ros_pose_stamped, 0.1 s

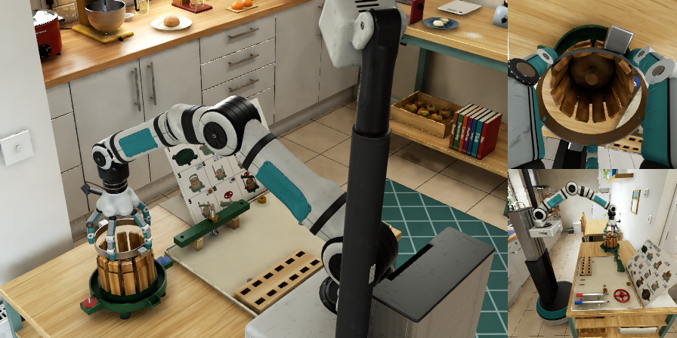R 722 106 201, 0 -1 -100, -60 -80 1, 141, tips 0 -79 147, 74 -24 147, 46 63 147, -47 64 147, -75 -25 147. Base. Camera -494 864 1251, 60 -61 -52, -72 -70 0
pose: {position: {x: 0.7223, y: 0.1059, z: 0.2009}, orientation: {x: 0.949, y: -0.314, z: 0.000, w: 0.005}}
gripper: {position: 0.1407}
thumb: {thumb_x: 0.0000, thumb_y: -0.0785, thumb_z: 0.1472}
index: {index_x: 0.0737, index_y: -0.0238, index_z: 0.1466}
middle: {middle_x: 0.0460, middle_y: 0.0627, middle_z: 0.1469}
ring: {ring_x: -0.0465, ring_y: 0.0636, ring_z: 0.1470}
little: {little_x: -0.0753, little_y: -0.0247, little_z: 0.1466}
base: {forward: 0.0000, left: 0.0000, turn_left: 0.000}

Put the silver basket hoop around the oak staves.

pose: {position: {x: 0.7237, y: 0.1069, z: 0.1927}, orientation: {x: 0.950, y: -0.314, z: 0.001, w: 0.001}}
gripper: {position: 0.1259}
thumb: {thumb_x: 0.0000, thumb_y: -0.0615, thumb_z: 0.1488}
index: {index_x: 0.0466, index_y: -0.0152, index_z: 0.1483}
middle: {middle_x: 0.0295, middle_y: 0.0408, middle_z: 0.1487}
ring: {ring_x: -0.0299, ring_y: 0.0413, ring_z: 0.1489}
little: {little_x: -0.0478, little_y: -0.0158, little_z: 0.1486}
base: {forward: -0.0001, left: -0.0001, turn_left: 0.000}
